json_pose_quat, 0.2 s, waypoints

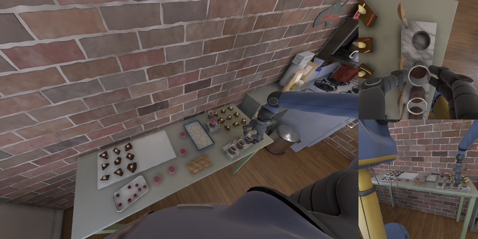R 535 -643 77, -2 -2 -100, -94 -34 3, 45, tips 0 -34 176, 15 33 178, -15 34 178. Base. Camera 131 -26 882, 64 -12 -76, -19 -98 -1
{"arm": {"position": [0.535, -0.643, 0.077], "rotation": [0.014, 0.818, -0.576, -0.003], "gripper": 0.045, "thumb": [0.000, -0.034, 0.176], "index": [0.015, 0.033, 0.178], "middle": [-0.015, 0.034, 0.178]}, "base": [0.000, 0.000, 0.000]}

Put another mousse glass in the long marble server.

{"arm": {"position": [0.537, -0.642, 0.090], "rotation": [0.014, 0.817, -0.576, -0.003], "gripper": 0.050, "thumb": [0.000, -0.037, 0.176], "index": [0.015, 0.036, 0.178], "middle": [-0.015, 0.037, 0.178]}}
